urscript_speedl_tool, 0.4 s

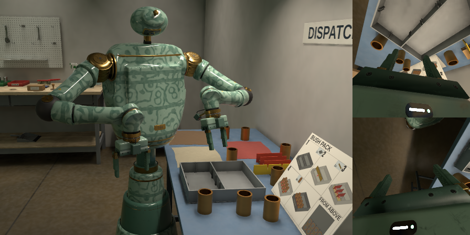R -158 479 1087, 0 100 0, 84 0 54, 110. L 182 431 1244, 18 95 -25, 81 0 58, 66. Base. Camera 634, 0 24 97, 100 -1 0

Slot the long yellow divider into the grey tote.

speedl(in_tool([0.000, 0.000, 0.000, 0.00, 0.00, 0.00]), a=5) # right
rq_move(0) # right
speedl(in_tool([-0.142, 0.107, -0.033, -0.18, -0.38, -0.34]), a=5) # left
rq_move(74) # left
set_base([0.000, 0.000, 0.000])
